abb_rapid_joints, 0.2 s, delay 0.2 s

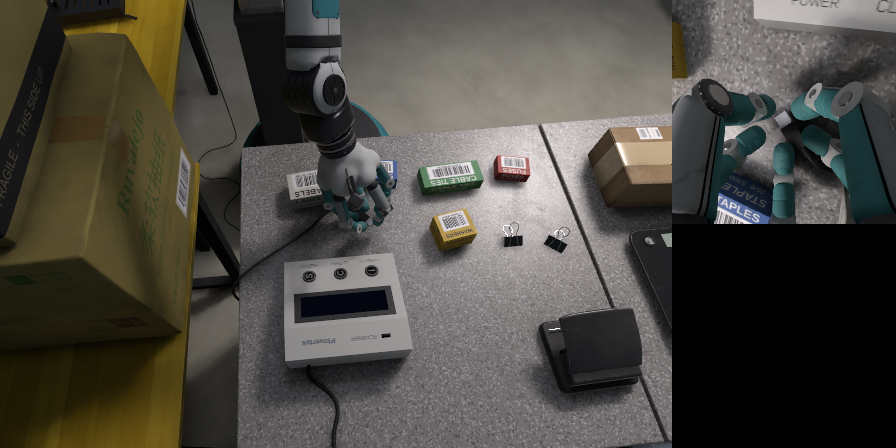R joints 95 51 91 43 28 95, 77 -658 23, 29 -31 -90, -61 67 -43, 31, tips 0 -24 145, 22 -8 144, 14 18 144, -14 19 144, -22 -7 144. Torso joints 756. Camera 0 -1020 683, 3 47 -88, 100 -9 -1
MoveAbsJ [95.5,51.0,90.7,43.3,27.6,95.0], vmax, fine, tool0;
g_MoveTo 31.1;
Set_thumb [0.0,-24.1,144.6];
Set_index [22.1,-7.5,144.2];
Set_middle [13.7,18.3,144.3];
Set_ring [-14.0,19.1,144.1];
Set_little [-22.1,-7.5,144.2];
Set_torso [755.8];

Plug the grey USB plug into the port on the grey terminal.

MoveAbsJ [95.4,51.1,90.7,43.4,27.5,94.9], vmax, fine, tool0;
g_MoveTo 43.8;
Set_thumb [0.0,-28.1,146.6];
Set_index [27.1,-8.5,146.2];
Set_middle [19.0,25.3,148.5];
Set_ring [-18.5,25.3,148.6];
Set_little [-25.9,-8.7,146.9];
